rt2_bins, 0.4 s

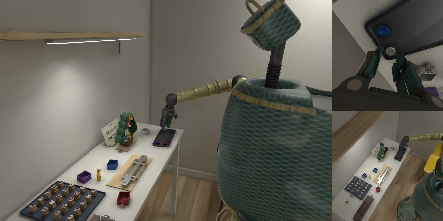R 676 -569 52, 26 -17 -95, 53 85 0, 34. Base. Camera 106 847 722, 35 -87 -34, -92 -38 3

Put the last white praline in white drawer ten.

0 131 129 121 128 128 128 177 128 128 128
